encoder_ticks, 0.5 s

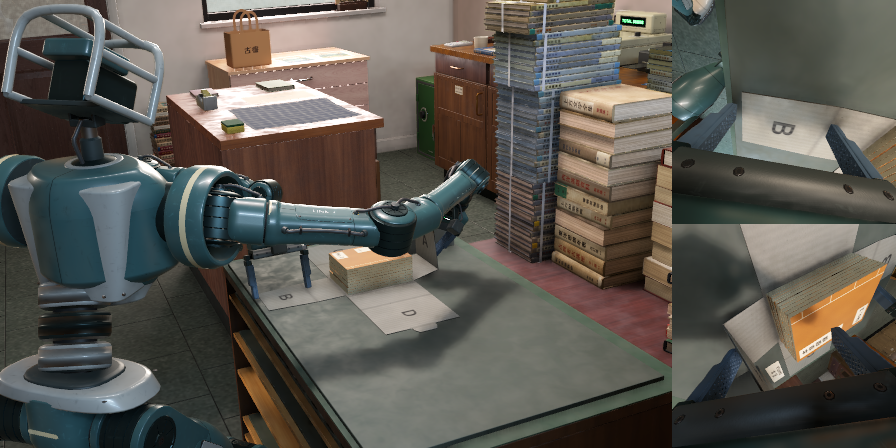R joints 67 63 -56 54 -69 98 131, 495 -457 87, 5 60 -80, -65 62 43, 110. L joints 83 -12 -95 75 99 -73 -51, 326 -200 25, -23 -22 -95, 68 -73 0, 109. Torso joints 251. Base. Camera -1055 -912 726, 87 36 -34, 37 -93 -5
2807,2764,1413,2659,1265,3168,3543,110,2993,1907,972,2904,3172,1214,1464,109,251,0,0,2048

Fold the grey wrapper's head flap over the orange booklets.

2756,2861,1442,2837,1309,3140,3427,110,2984,1896,965,2880,3180,1202,1452,110,250,0,0,2048
